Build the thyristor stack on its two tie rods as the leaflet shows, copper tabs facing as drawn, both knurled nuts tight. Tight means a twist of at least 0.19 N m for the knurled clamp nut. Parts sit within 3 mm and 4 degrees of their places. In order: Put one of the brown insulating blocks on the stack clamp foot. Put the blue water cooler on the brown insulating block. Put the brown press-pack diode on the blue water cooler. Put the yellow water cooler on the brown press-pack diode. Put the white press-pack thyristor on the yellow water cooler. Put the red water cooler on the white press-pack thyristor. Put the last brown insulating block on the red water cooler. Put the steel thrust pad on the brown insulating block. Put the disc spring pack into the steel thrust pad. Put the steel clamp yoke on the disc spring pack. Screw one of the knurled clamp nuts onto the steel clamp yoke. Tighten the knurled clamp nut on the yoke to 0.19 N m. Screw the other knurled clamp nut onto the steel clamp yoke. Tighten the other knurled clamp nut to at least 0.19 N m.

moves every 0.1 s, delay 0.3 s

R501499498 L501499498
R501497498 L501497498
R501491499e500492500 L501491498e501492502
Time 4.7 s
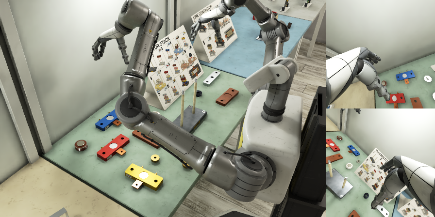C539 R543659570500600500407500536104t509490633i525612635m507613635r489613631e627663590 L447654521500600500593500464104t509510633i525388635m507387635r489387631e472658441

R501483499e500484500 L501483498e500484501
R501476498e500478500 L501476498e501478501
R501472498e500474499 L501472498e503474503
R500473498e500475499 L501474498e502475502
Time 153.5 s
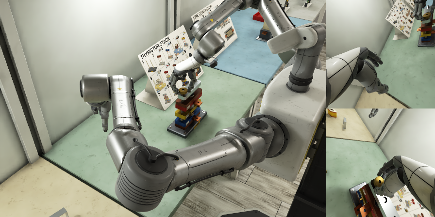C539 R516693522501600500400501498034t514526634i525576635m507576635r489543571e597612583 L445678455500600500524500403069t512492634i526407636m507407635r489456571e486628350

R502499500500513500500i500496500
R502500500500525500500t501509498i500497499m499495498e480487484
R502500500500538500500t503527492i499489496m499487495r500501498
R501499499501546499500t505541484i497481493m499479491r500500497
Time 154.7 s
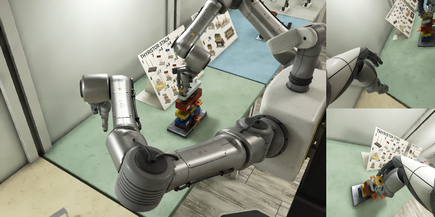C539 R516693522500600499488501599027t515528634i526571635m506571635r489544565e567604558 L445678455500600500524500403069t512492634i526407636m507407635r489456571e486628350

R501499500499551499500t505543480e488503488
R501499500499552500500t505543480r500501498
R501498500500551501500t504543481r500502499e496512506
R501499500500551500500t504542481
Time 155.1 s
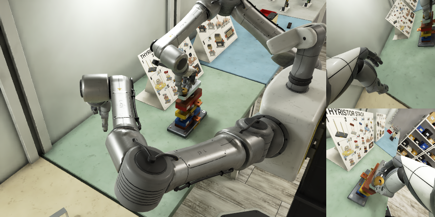C539 R516693522500600501561500579026t515529634i526571635m505571635r489545562e558608552 L445678455500600500524500403069t512492634i526407636m507407635r489456571e486628350

R501499500499551500500t504543481
R501498500499551501500t504543480e512510521
R502498500499551501500t504542481
R502498500499551501500t504542481
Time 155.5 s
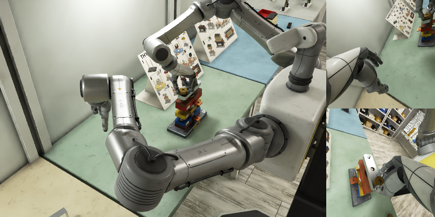C539 R516694522500600501599499512026t515529634i526572635m505571635r489547560e557612553 L445678455500600500524500403069t512492634i526407636m507407635r489456571e486628350

R501498500499551501500t504543480
R501498500499550501500t504543480
R502498500499551501500t504543480
R501498500499551501500t503543480
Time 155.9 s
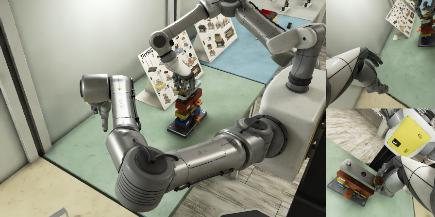C539 R516694522500600501579500439026t515529634i526571635m505571635r489547560e565615564 L445678455500600500524500403069t512492634i526407636m507407635r489456571e486628350

R501498500499551501500t503543480
R502498500500551501500t503543480
R502498500500549501500t503543480e535479504
R501498500500540502500t503543480
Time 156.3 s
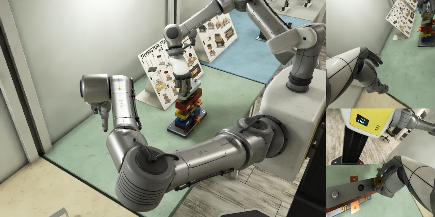C539 R516694522501600501513500401026t515529634i526571635m505571635r489547560e580613575 L445678455500600500524500403069t512492634i526407636m507407635r489456571e486628350

R501498499500529502500t503543480
R501498500500515501500t503543480
R501498500500504501500t503543480
Rt502540483i496479492m501479490
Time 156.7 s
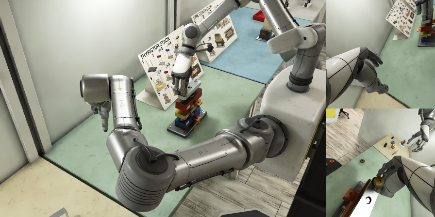C539 R516694522501600500449501414026t515528634i526571635m505570635r489547560e595605577 L445678455500600500524500403069t512492634i526407636m507407635r489456571e486628350

Rt502541482i496478492
Rt501534487i497482494m500483492
R502498500500498500500t500512497i500494498m499494498
R502498500500497500500t500500499i501500500m499500500
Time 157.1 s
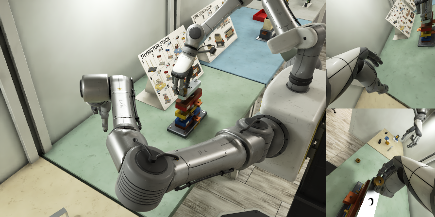C539 R516694522500600500442500419027t515528634i526571635m507570635r489547560e597602576 L445678455500600500524500403069t512492634i526407636m507407635r489456571e486628350

R502498500500495500500t500499500i500501500m499500500
R502498500500492500500i500501500m499500500
R502499500500481500500m499501500
R502499500500469500500t500499500i500502500m499503500
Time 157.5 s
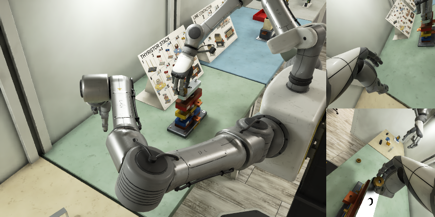C539 R516693522500600500444500417030t515526634i526572635m506572636r489547560e597603576 L445678455500600500524500403069t512492634i526407636m507407635r489456571e486628350

R501500500500458500500t499495499i500506500m500507499r500499503
R500500500500450500500t499493500i500508500m501508499r500497506
R501500500500446499500t499496500i500505500m501505500r500497507e453517484
R501500500501446499500m501502500r500498507
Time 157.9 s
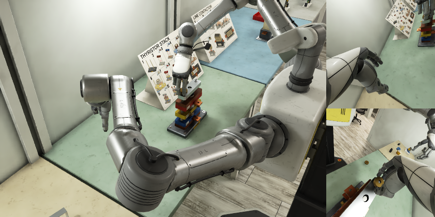C539 R516693522500600500477500403033t514525634i526574635m505574636r489547560e593607578 L445678455500600500524500403069t512492634i526407636m507407635r489456571e486628350

R501500499501446500500t500501500i499500500r500499505
R502500499501446499500
R502500500501446499500t500501500r500500502e463503469
R501499500501446499500
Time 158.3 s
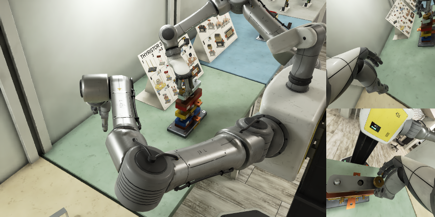C539 R516693522499600500554500416044t514520634i526580635m506580635r489543569e576614573 L445678455500600500524500403069t512492634i526407636m507407635r489456571e486628350

R501499499502446500500
R502499499502446500500e481492473
R502499500502446500500
R502499500501446500500
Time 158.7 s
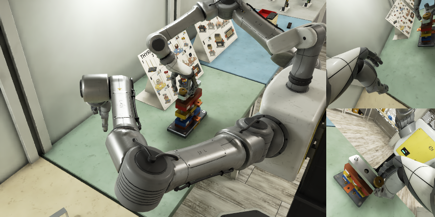C539 R516693522500600499598500482043t514521634i525580635m506580635r489543571e562616562 L445678455500600500524500403069t512492634i526407636m507407635r489456571e486628350

R502500500501446500500e499486486
R501499500501446500500
R501498500501446501500
R502499501501446501500e515485504
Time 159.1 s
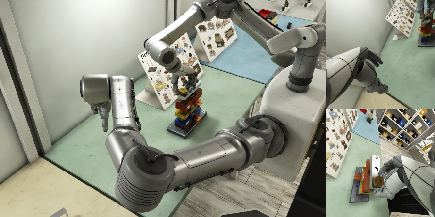C539 R516693521500600499581501559043t514521634i525580635m506580635r489543571e557612554 L445678455500600500524500403069t512492634i526407636m507407635r489456571e486628350

R502499501501446501500
R502498500501446501500
R502499500500446500500
R502499500500446500500e534498530
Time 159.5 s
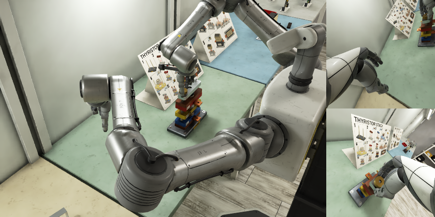C539 R516694522500600499512501599043t514521634i525580635m506580635r489543571e562605553 L445678455500600500524500403069t512492634i526407636m507407635r489456571e486628350

R502499500500446501500
R502499500499446501500
R502499500499446501500e547517539
R502499501499448501500
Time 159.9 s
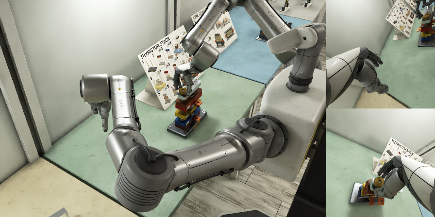C539 R516693522501600500436501576043t514521634i525580635m506580635r489543571e574602563 L445678455500600500524500403069t512492634i526407636m507407635r489456571e486628350

R502499501499457501500
R502499501498469501500
R501499500498484501500
R501499500499495501500
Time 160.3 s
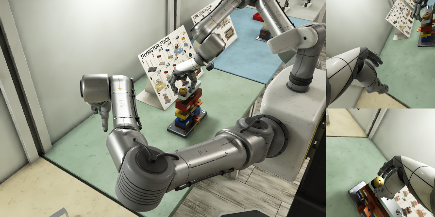C539 R516693522501600501400501509043t514521634i525580635m506580635r489543571e592608579 L445678456500600500524500403069t512492634i526407636m507407635r489456571e486628350

hold
hold
R502501500499502500500t500501500i500499500m500499500
R501501500499503500500t501504500i500495500m500496500
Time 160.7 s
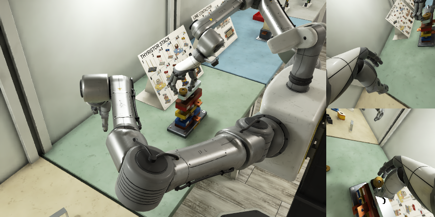C539 R516693522500600501401500488043t514521634i525580635m506580635r489543571e598613583 L445678455500600500524500403069t512492634i526407636m507407635r489456571e486628350

R501500500500504500500e497496497
R501499500500504500500t501504500i500495500m500496500e497495496
R502499499500504501500t501503500i500495500m500496500
R502499500500505501500t500503500i500495500m501496500
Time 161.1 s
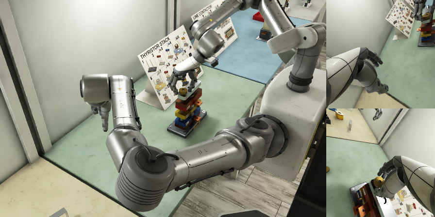C539 R516694522500600499400500491039t514523634i525578635m506578635r489543571e598613583 L445678455500600500524500403069t512492634i526407636m507407635r489456571e486628350

R501499500500508500500t500500501i500495500m501496500
R501499500500513500500t500498500i501500500m500495500
R502500500500525500500i500501500m500495500
R502500500501537500500t501511498i499495499m499497499
